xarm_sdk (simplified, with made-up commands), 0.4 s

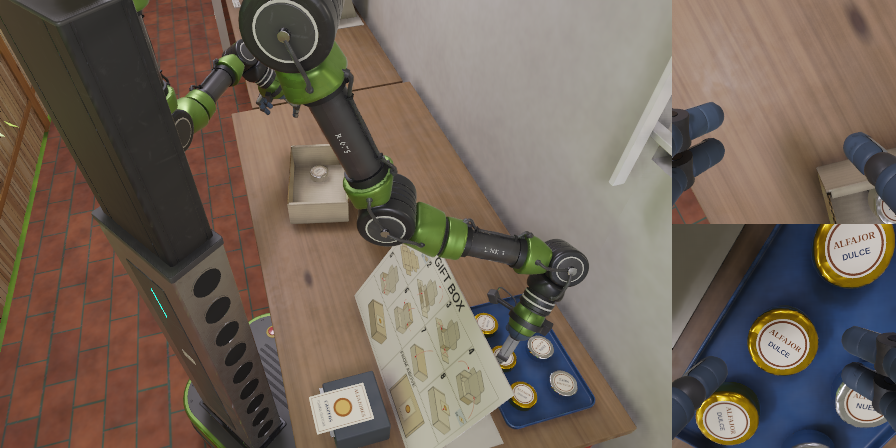R 256 -586 80, -1 11 -99, 100 9 0, 67, tips 0 -42 145, 12 41 147, -12 41 147. L 484 301 164, 31 18 -93, 38 -92 -6, 69, tips 0 44 145, 12 -43 147, -12 -42 147. Base. Camera -351 -675 1052, 49 46 -74, 65 -76 -4
right.set_servo_cartesian([256.3, -586.5, 79.6, -179.8, -6.1, 95.0])
right.set_gripper_position(448)
right.move_thumb(0.0, -42.2, 145.1)
right.move_index(11.5, 41.3, 146.9)
right.move_middle(-11.5, 41.5, 146.7)
left.set_servo_cartesian([484.3, 301.3, 164.0, -176.5, -20.8, 20.9])
left.set_gripper_position(468)
left.move_thumb(0.0, 44.0, 145.5)
left.move_index(11.5, -42.5, 146.6)
left.move_middle(-11.5, -42.5, 146.7)
base.move(0.0, 0.0, 0.0)

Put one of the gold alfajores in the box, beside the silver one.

right.set_servo_cartesian([254.1, -589.1, 25.6, -180.2, -6.0, 93.7])
right.set_gripper_position(453)
right.move_thumb(0.0, -42.4, 145.1)
right.move_index(11.5, 42.0, 146.9)
right.move_middle(-11.5, 41.7, 146.7)
left.set_servo_cartesian([484.5, 300.8, 164.1, -176.5, -20.7, 20.9])
left.set_gripper_position(473)
left.move_thumb(0.0, 44.3, 145.5)
left.move_index(11.5, -43.5, 146.6)
left.move_middle(-11.5, -43.7, 146.7)
base.move(0.0, 0.1, 0.0)
